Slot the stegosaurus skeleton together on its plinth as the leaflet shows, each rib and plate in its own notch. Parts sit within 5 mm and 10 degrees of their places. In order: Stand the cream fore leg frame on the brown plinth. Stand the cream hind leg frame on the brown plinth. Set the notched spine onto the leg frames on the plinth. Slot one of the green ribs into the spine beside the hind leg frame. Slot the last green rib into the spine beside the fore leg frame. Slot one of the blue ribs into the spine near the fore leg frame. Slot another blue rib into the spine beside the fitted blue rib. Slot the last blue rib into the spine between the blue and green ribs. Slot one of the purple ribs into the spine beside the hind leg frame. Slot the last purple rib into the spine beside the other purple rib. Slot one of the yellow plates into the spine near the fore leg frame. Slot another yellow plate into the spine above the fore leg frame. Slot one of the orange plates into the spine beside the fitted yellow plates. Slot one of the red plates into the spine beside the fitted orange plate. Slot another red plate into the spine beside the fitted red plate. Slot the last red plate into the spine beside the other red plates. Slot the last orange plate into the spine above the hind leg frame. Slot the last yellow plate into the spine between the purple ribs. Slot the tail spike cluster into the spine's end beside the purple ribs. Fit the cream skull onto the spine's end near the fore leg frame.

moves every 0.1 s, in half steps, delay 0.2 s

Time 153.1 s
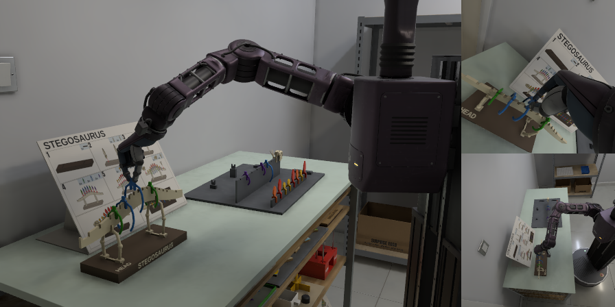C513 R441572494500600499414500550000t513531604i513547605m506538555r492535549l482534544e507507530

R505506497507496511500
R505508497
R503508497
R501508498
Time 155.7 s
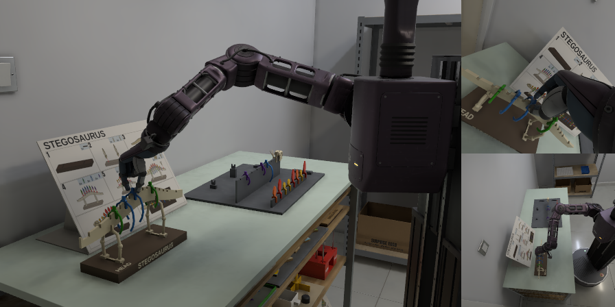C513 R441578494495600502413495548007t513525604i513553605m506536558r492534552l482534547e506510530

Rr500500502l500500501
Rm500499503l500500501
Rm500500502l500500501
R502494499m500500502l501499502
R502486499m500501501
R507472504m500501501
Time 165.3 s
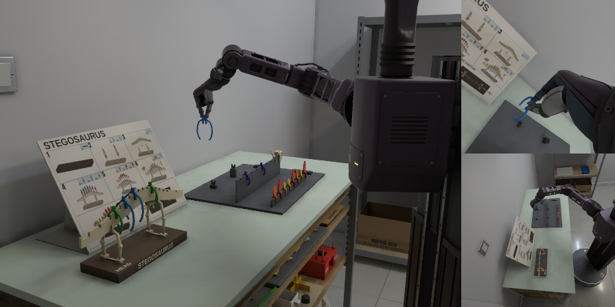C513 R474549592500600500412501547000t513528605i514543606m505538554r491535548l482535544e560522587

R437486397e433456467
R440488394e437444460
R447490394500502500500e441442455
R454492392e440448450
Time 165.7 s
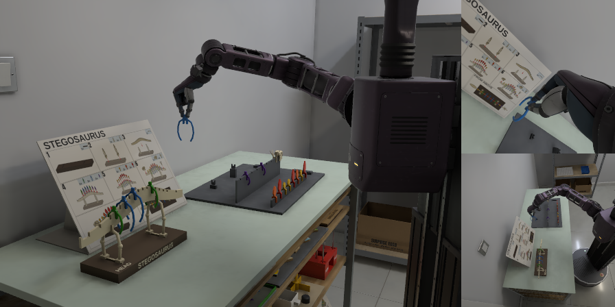C513 R463546575501600500412501547000t513528605i514544606m505538554r491535548l482535544e549516582

R457496389e439462448
R462500386e442464443
R466502385499502502500e444462437
R470502384e446468436
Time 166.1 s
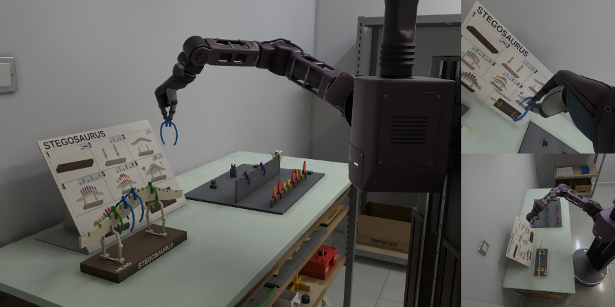C513 R453545554501600500412501548000t513528605i514544606m505538554r491535548l482535544e537506573

R475506382e447478434
R480514381e449478428
R486522383500500500500e454478423
R489528386e456486424
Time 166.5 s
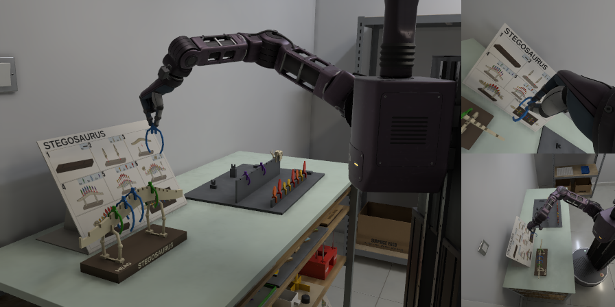C513 R447547529500600500413500549000t514528605i514544606m505538554r491535548l482535544e523498556

R493540391e455502428
R497554401e457514435
R500566425
R502570452
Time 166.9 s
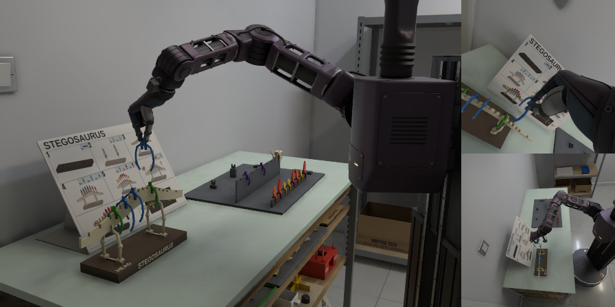C513 R445555507501600500413501549000t514528605i514544606m505538554r491535548l482535544e515498541

R503564476498502499500
R503550490
R503534497
R502522499
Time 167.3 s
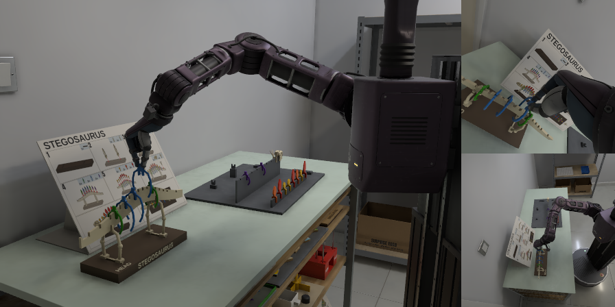C513 R445568501501600499413501550000t514528605i514544606m505538554r491535548l482535544e510503537

R502512499
R501504498
hold
hold
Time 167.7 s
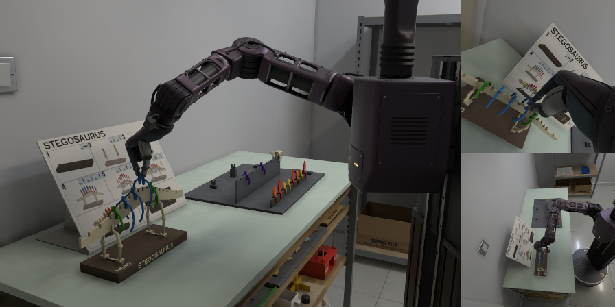C513 R445571501501600499413501550000t514528605i514544606m505538554r491535548l482535544e510505537

hold
hold
hold
R505498497
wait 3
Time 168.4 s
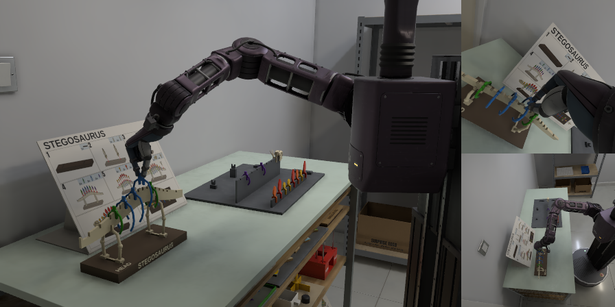C513 R445571501501600499413501550000t514529604i514544606m505538554r491535548l482535544e510505537

R502500499503500503500
R504504499503500509500
R504506499503502511500
R504506499502502507500
R502508499
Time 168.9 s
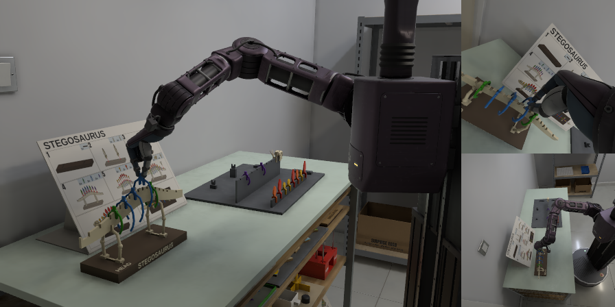C513 R445572501497600500413497550000t514529604i514544606m505538554r491535548l482535544e510505538

R501508496e498498493
R501508496
R503508497
R503508497
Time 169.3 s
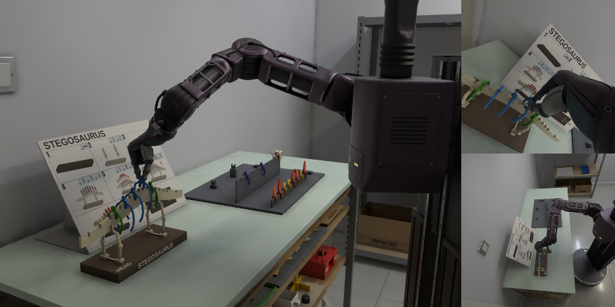C513 R445573501496600501414496550000t514529604i514544606m505538554r491535548l482535544e509505537

R502508499
R502508499
R502510499
R503508497
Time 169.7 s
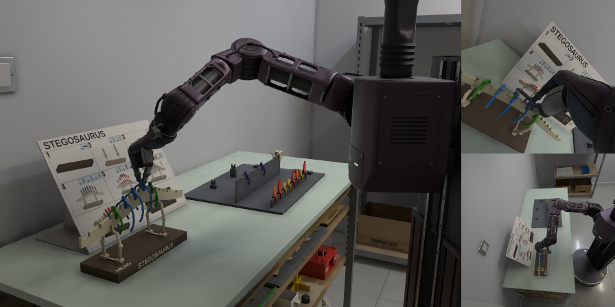C513 R445575501495600501414495550000t514529604i514544606m505538554r491535548l482535544e509506537

R501506496
hold
hold
R502498499
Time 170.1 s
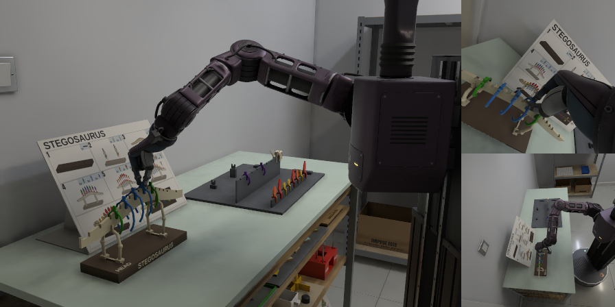C513 R445577501496600501414496550000t514529604i514544606m505538554r491535548l482535544e509507537

hold
hold
Rt501508498i500496499
Rt500503500i500499500
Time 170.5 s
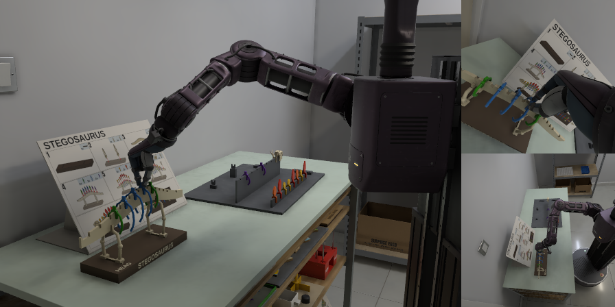C513 R445577501496600501414496550000t514529604i514544606m505538554r491535548l482535544e509507537

Rt500499500i500501500
Rt500496500i500502500
Rt500495499i500504500
Rt500493499i499513499m500499504r500499502l500500502
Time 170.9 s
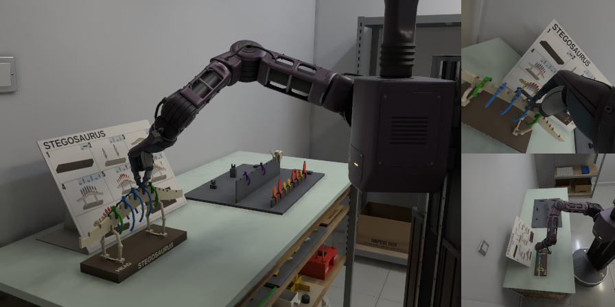C513 R445577501496600501414496550002t513527605i514545606m505538554r491535548l482535544e509507537

Rt499494500i498515499m500500505r501498503l500500503
Rt500499500i499508498m500500505r500499505l501498504
Rt499503500i499501499l500499503
Rt500504500m500500502
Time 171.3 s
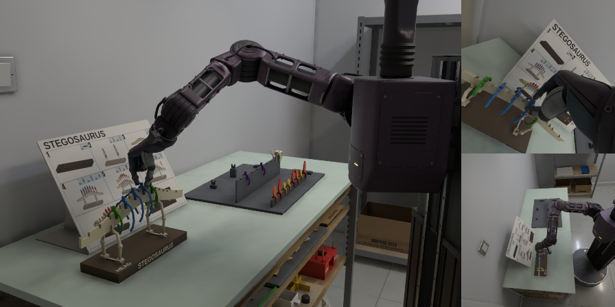C513 R445577501496600501414496550014t513520604i513556605m505537558r492534551l482535546e509507537

Rr500500502l500500501
Rm500500502l500500501
Rr500500502
Rl500500501
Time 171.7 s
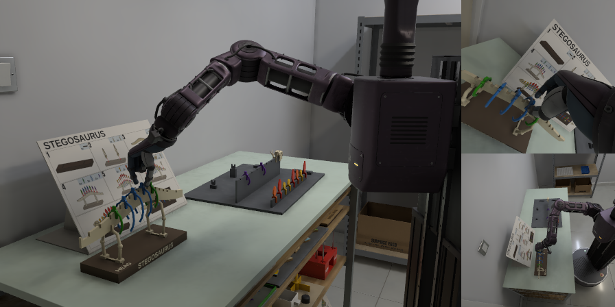C513 R445577501496600501414496550010t513524604i513555605m505537560r491534554l482534548e509507537

Rm500499501
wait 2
R503494497l501499500
R502488499
R505472504
R513460512l500500501
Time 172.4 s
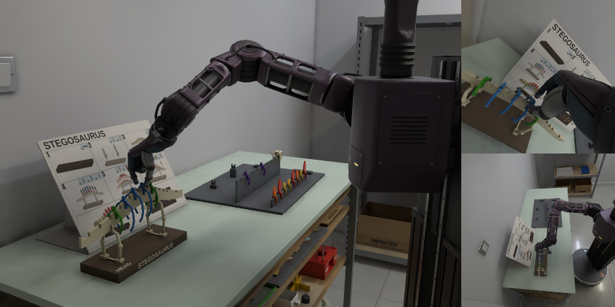C513 R445576501495600501414495550009t513524604i513554605m506536562r491534556l482533549e509507537

R532462539500498500500
R552474568e547472573
R564488591e561480590
R569498596501498498500e566492593
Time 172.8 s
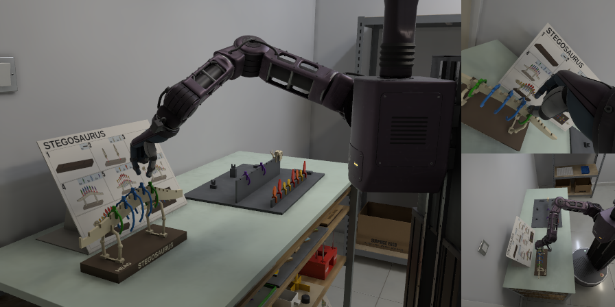C513 R447571505495600501414495550009t513524604i513554605m506536562r491534556l482533550e512503541

R571504597e573504596
R571506597501498496500e580510593
R571510597e586532595
R571512597499498498500e595548594
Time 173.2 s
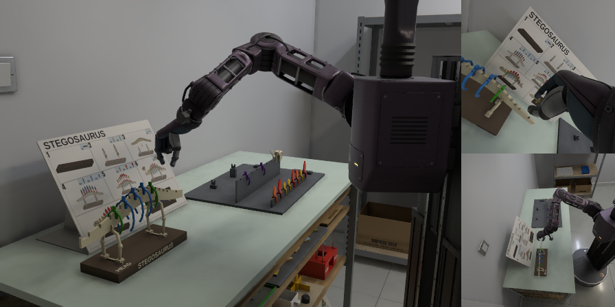C513 R462570526495600501413496549009t513524604i513554605m506536562r491534556l482533550e528502564

R569512596e604564590
R570514594501498498500e608572577
R570516594501498496500e614582566
R570516594e620590553
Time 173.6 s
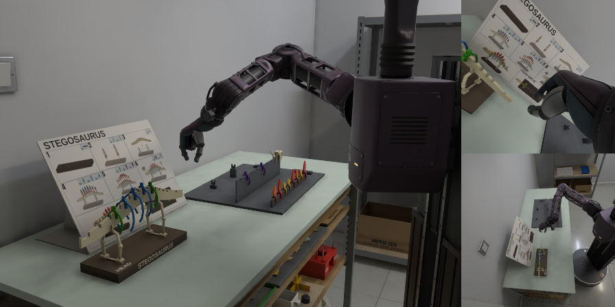C513 R475572545496600500412497548009t513524604i513554605m506536562r491534556l482533550e548513581

R569516596
R569520596501500498500
R567520596501498498500
R567522596e607566497
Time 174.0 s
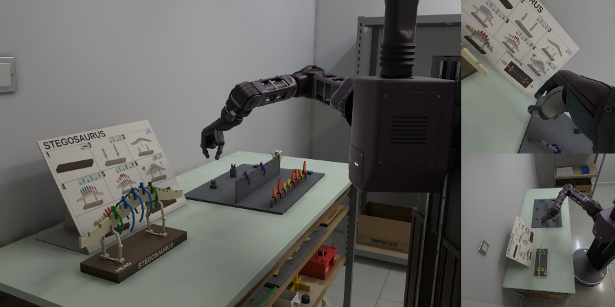C513 R489575564498600500412498547009t513524604i513554605m506536562r491534556l482533550e572530589

R567524596501498498500
R566528593
R558530583
R550532570501500498500
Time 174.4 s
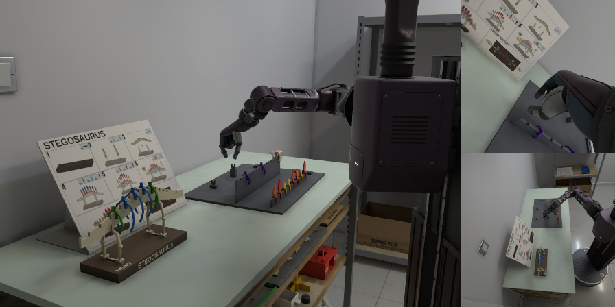C513 R502580584499600500411499545009t513524604i513554605m506536562r491534556l482533550e592542588

R534534548
R520536529501500498500e521514492
R507530511e507510496
R501520502
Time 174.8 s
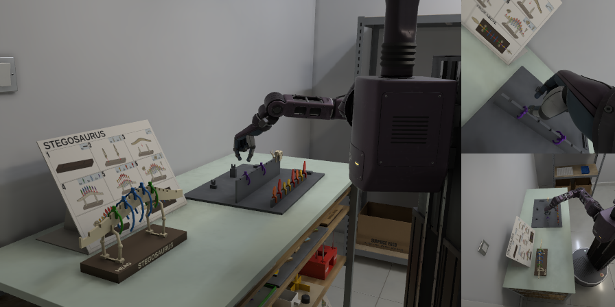C513 R511586596499600500411500545009t513524604i513554605m506536562r491534556l482533550e600546585

R499512498
R499506498
hold
hold
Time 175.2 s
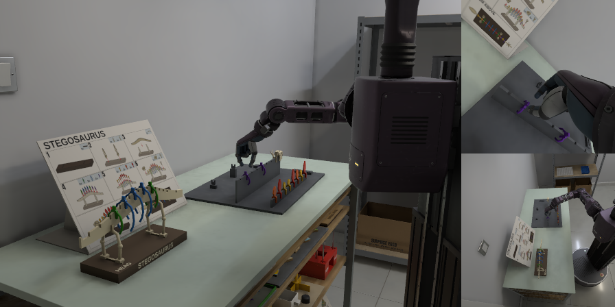C513 R512590597500600500411500545009t513524604i513554605m506536562r491534556l482533550e600546585

hold
hold
R497500497
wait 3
R499506498
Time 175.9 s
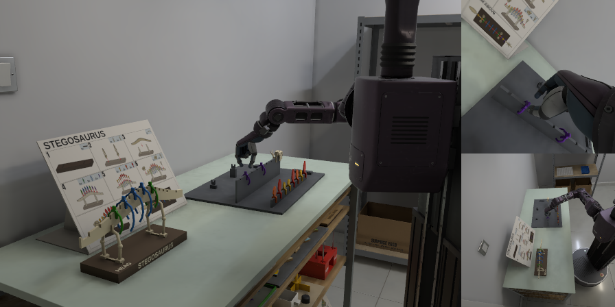C513 R511591597500600500411500545009t513524604i513554605m506536562r491534556l482533550e600546585

R499514498
R498524499
R498526499
R499520498
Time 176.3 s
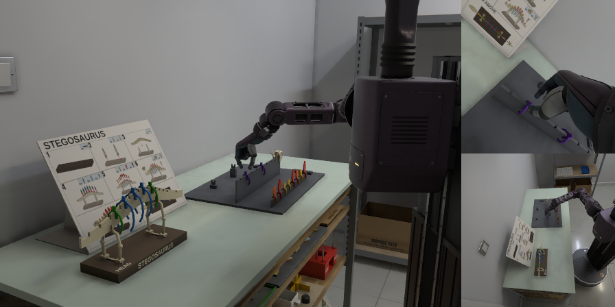C513 R511593597500600500411500545009t513524604i513554605m506536562r491534556l482533550e600546585

R501510498
R501504498
hold
hold
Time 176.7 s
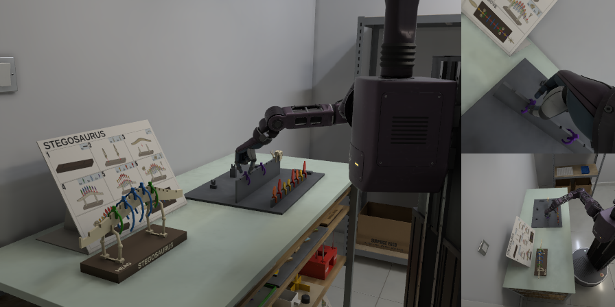C513 R511596597500600500411500545009t513524604i513554605m506536562r491534556l482533550e600546585

Rt500505500i501497500
hold
Ri500497500
Rt500504500i500497500
Rt500504500i500497500
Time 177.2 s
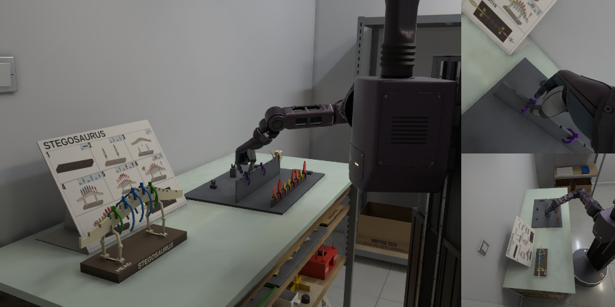C513 R511596597500600500411500545004t513528604i513552605m506536562r491534556l482533550e600546585

Rt499504500i500496500
Rt499505500i500496500
Rt500502499i500499500
Rt501506498i501495498m500500499r500500498l500500499
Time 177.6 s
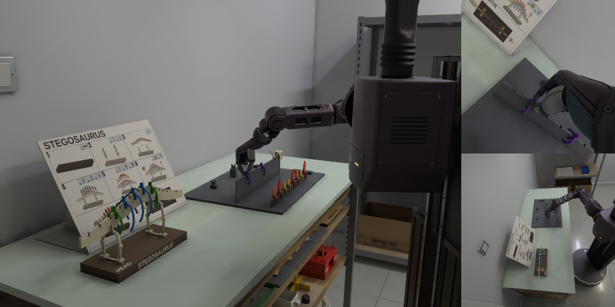C513 R511596597500600500411500545000t513531605i513550605m506536562r491534556l482533550e600546585

Rt501507497i501494497m500500497l501500498
Rt501509497i501492497r500500497
Ri501493498m500500497l501500498
Rm500500497r500500498l500500498
Rt501508498r500500498
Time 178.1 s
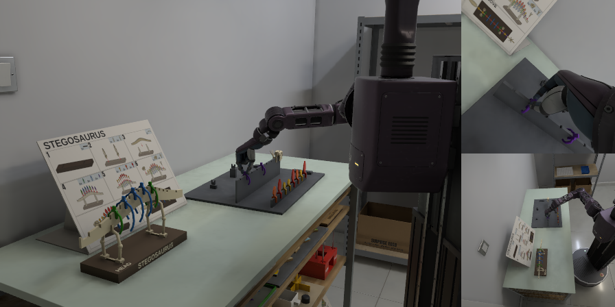C513 R511596597500600500411500545000t513532604i513549605m506536560r491534553l482533549e600546585

Rm500500497r500500498l500500498
hold
R499496498m500500498r500500498l501501498
R499492498
R499478498
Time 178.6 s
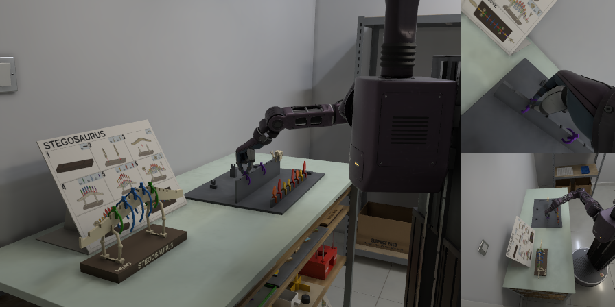C513 R511596597500600500411500545000t513532605i513549605m506537556r492533551l482533546e600546585

R499456496m500501499r500501499l500501499e498502499
R489440482e491496503
R470434460e472488510
R453440434502500501500
